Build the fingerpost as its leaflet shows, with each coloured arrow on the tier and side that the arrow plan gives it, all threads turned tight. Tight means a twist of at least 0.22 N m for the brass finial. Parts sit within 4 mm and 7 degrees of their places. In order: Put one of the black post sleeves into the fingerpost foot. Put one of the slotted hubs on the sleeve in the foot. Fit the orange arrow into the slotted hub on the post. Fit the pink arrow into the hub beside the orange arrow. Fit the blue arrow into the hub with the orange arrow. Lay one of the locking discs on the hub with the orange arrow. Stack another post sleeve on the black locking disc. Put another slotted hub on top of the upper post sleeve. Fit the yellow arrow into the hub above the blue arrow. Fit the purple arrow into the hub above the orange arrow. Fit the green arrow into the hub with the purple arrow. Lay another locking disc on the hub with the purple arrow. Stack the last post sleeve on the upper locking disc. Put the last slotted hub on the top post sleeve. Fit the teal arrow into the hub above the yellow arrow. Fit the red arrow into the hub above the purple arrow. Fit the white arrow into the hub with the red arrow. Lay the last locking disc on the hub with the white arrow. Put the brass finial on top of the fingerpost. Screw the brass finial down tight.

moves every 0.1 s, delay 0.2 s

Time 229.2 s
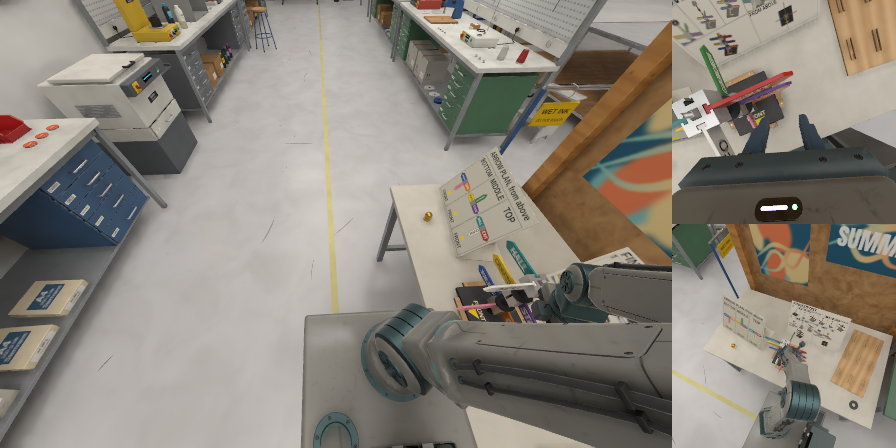C553 R624647280528596492474500404042e563526245

R505525436493533492500e530518480
R503526436492533493506e532523475
R501526436491533494500e532527473
R500525436491533495505e531529472
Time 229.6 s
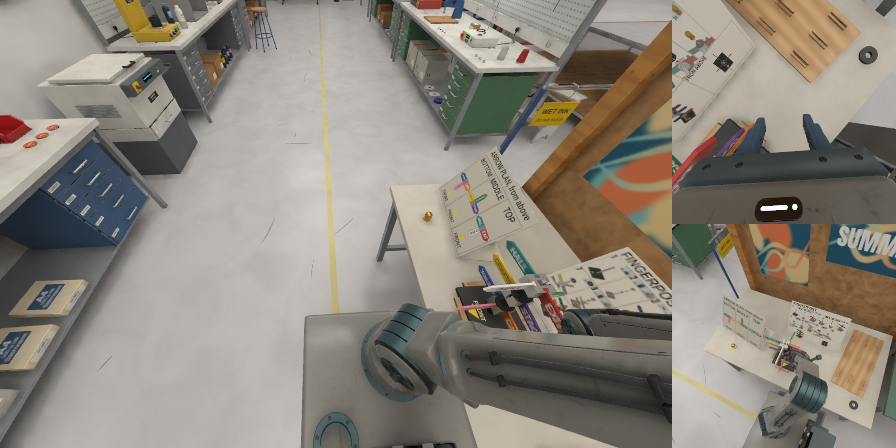C553 R627658250530590469429500430053e572531241

R498525437491533496500e530531473
R496525437490533497505e528533474
R493525438490533499500e525535475
R490524438490533500506e522536476
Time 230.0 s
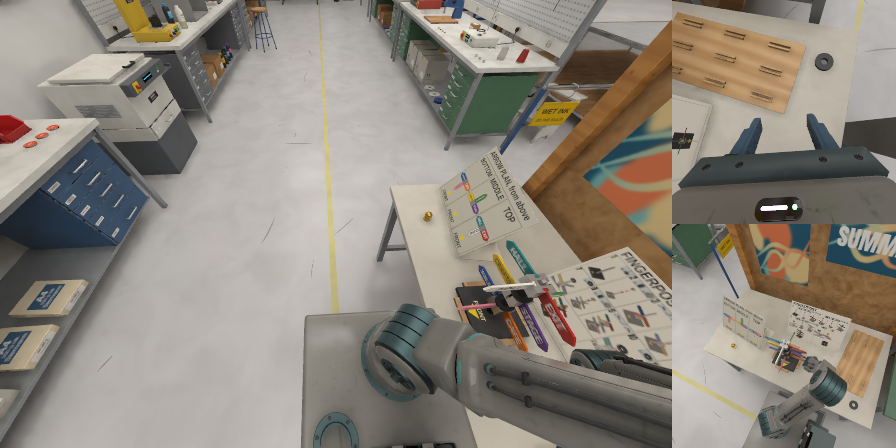C553 R627669224516584448404500470064e584543229

R487524439490533501500e519536476
R483525441490531502500e516537475
R478527444492526502500e511536475
R476529449494520502500e506535475
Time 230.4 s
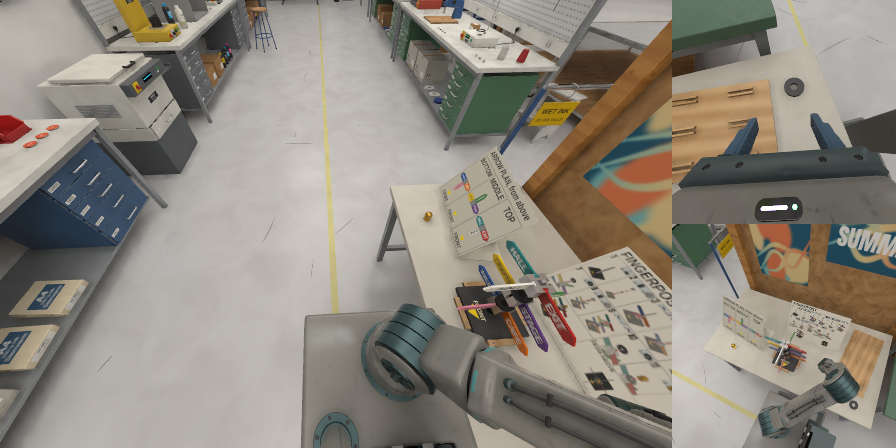C553 R623679198488576436402500518075e593557219

R482533464496512501500e506534479
R490534480498505500503e508532485
R496523492
R499508498
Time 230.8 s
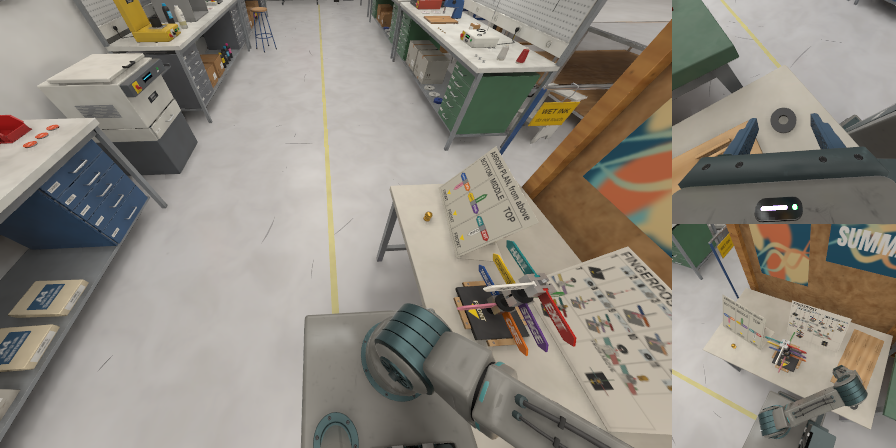C553 R614691177467570437411500546075e597571209

hold
hold
hold
hold
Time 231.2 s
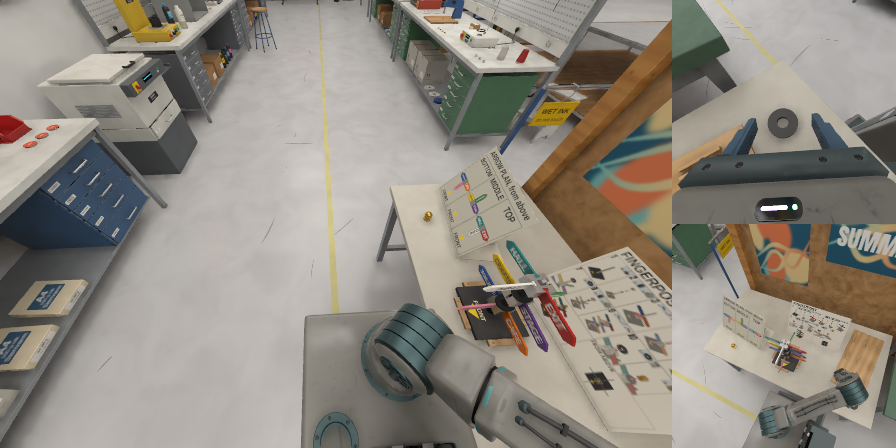C553 R613697175466570436412500547078e598576207

R500500500
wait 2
R498510492
R497520486
R496524487500500501500
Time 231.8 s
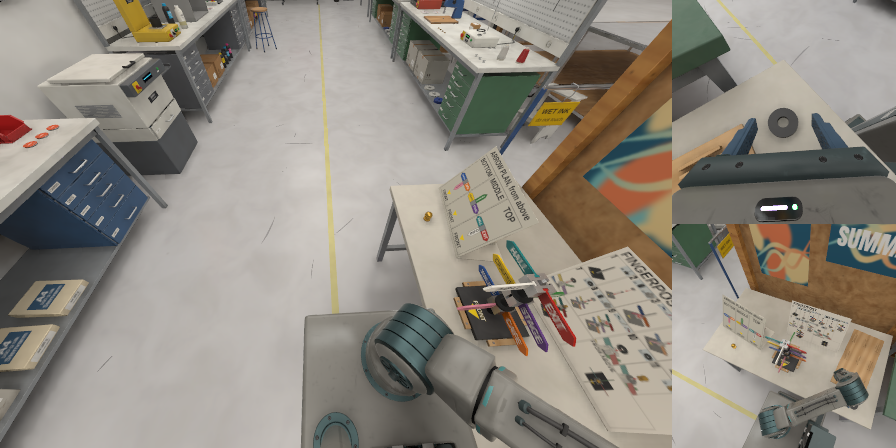C553 R613697175467570436412500547078e598576207

R497521493e503519493
R498513497
hold
hold
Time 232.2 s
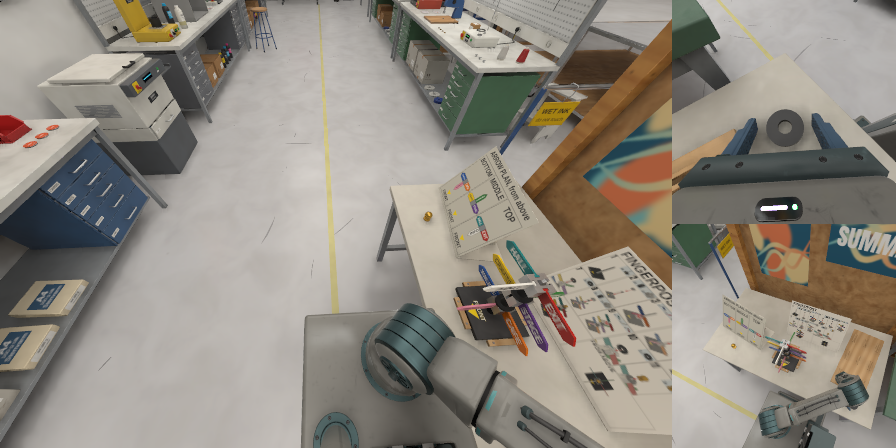C553 R612707170466569436412500547078e599584204

R500499500500500500460
R500499500500500500460
R500500501500500500460
R500500501500500500490
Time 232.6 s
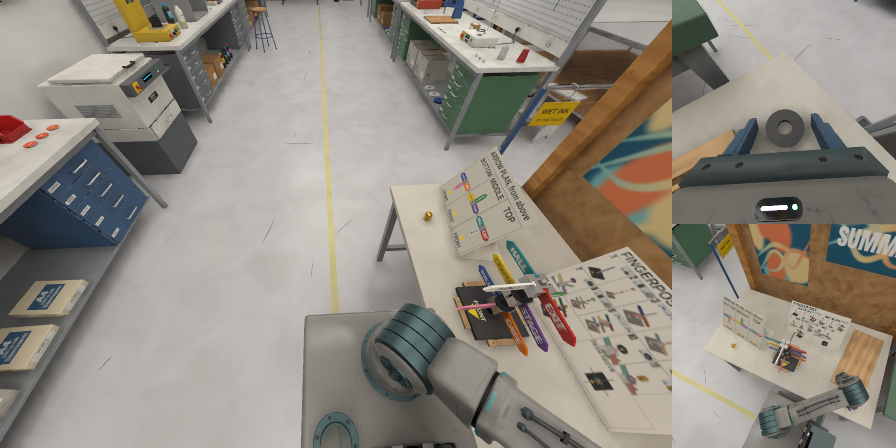C553 R612707170466569436412500547076e599585203

R500500500500500500490
R500500500500500500490
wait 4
R500480501
R501460504e488466506
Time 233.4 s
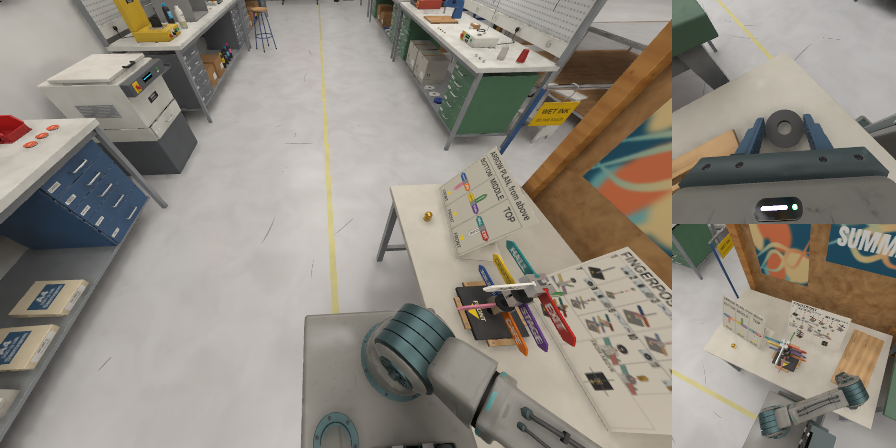C553 R612707170466569436412500547055e599585203

R504449516500504500500e487459512
R507451529500510500500e493464518
R511455543500518500500e500474520
R512460551500526500500e505483519
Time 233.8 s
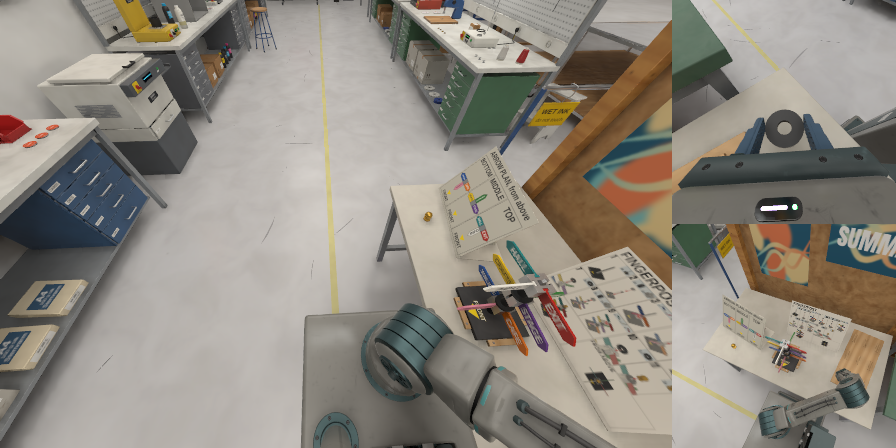C553 R613691175464569438413500550055e596574206

R512464555500531501500e508491517
R513466557500532501500e508494516
R513466558500532501500e507495515
R513466559500533501500e506495514
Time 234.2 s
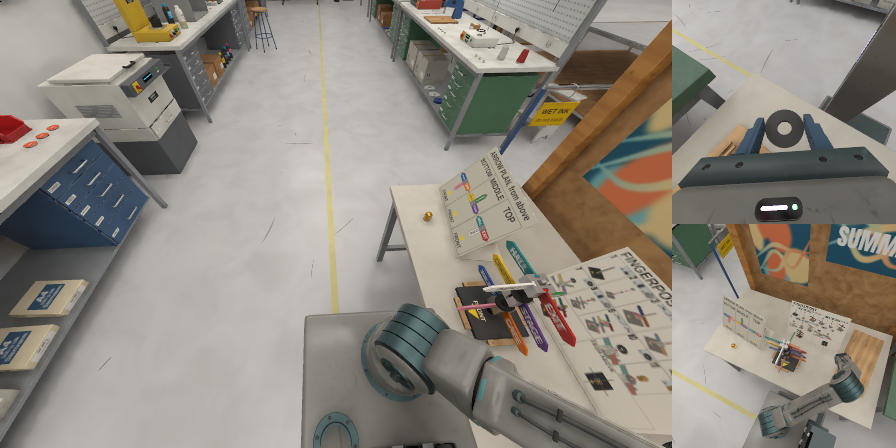C553 R618675196444570455437500578055e597565214

R514466559500533501500e505494512
R515466559501533501500e503493511
R516465558501533500500e501492511
R516466559500533500500e499490511
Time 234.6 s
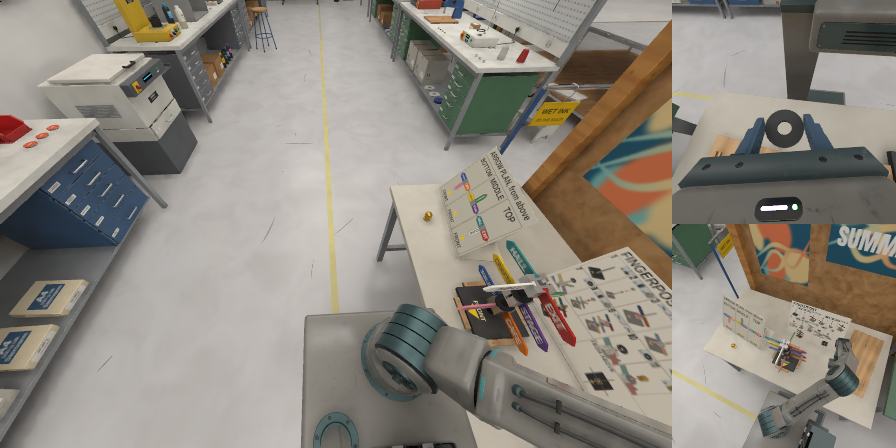C553 R623661220430569484478501598055e599562220

R517466559500533501500e498489511
R518467560500533501500e496488511
R520468560501533500500e494486512
R520469561501533500500e492484512
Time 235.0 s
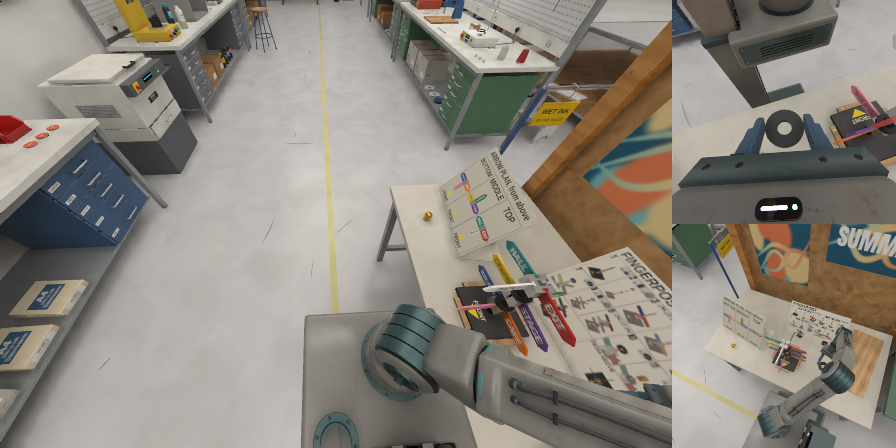C553 R630647244430570517524500597055e599558225

R521471561500533500500e490482513
R522475562500532501500e490483515
R521486563501528501500e496488516
R519498561501522500500e502494516
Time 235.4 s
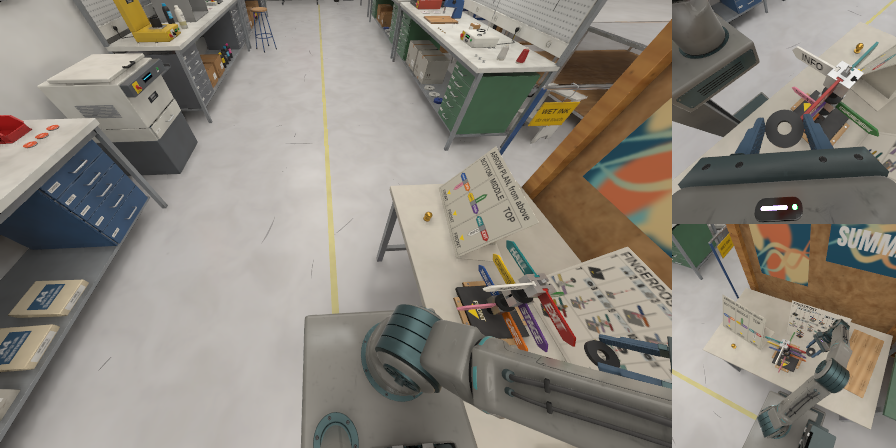C553 R638634269446570546565500576055e595551231

R511505553500514500500e504497515
R502507543500508500500e504498513
R498504525
R499502509
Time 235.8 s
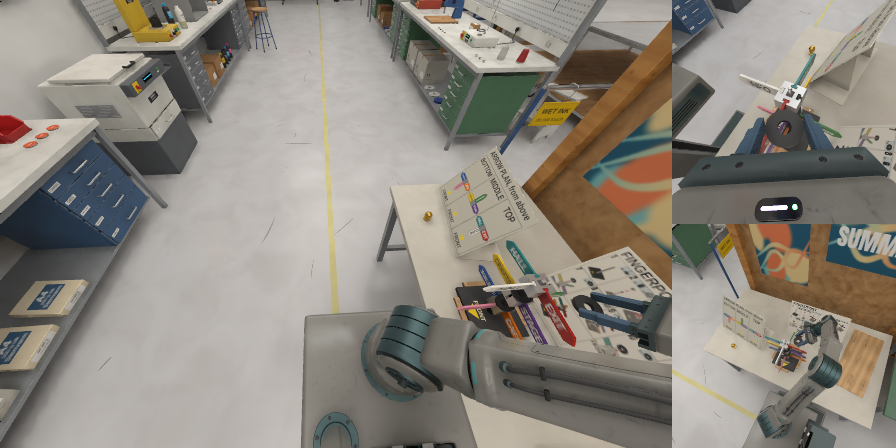C553 R644633293459569559583500556055e595547237

hold
hold
hold
hold
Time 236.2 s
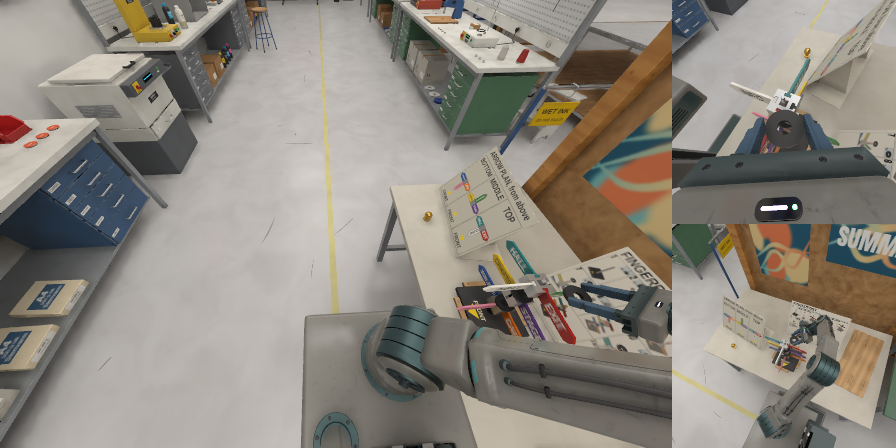C553 R644634297460569560584500555055e596547240

hold
R492501512
R484502524
R479504531
R481506528
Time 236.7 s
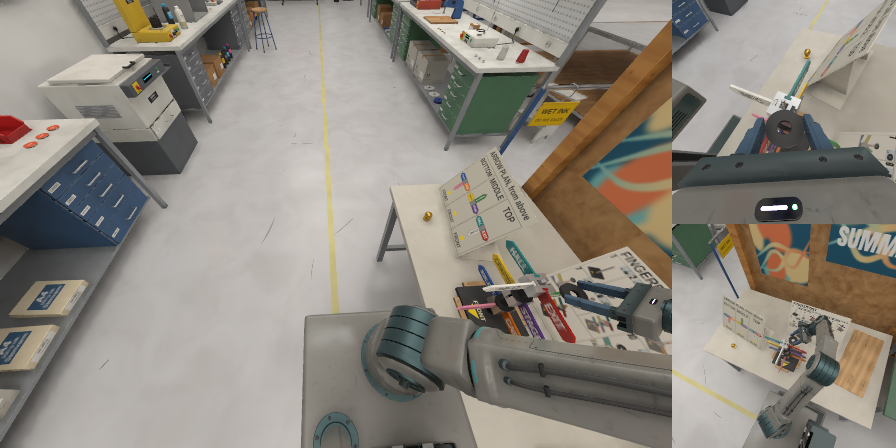C553 R642635300460569560584500555055e596547240

R488510518
R496513507e505505499
R499515501e507508495
R500513499
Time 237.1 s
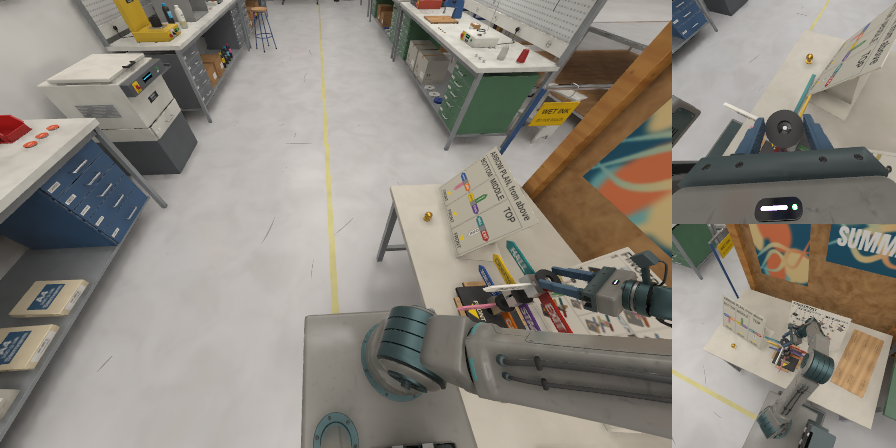C553 R636638310460569560584500555055e595544244

R500508500
hold
R499502500499500500500
hold
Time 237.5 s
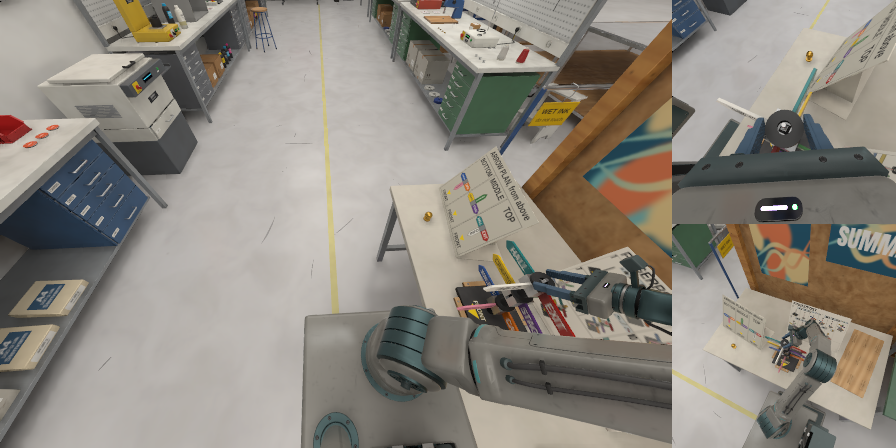C553 R636642310461569561584499555055e598547243

R499502500499500500523
hold
R500501500
hold
hold
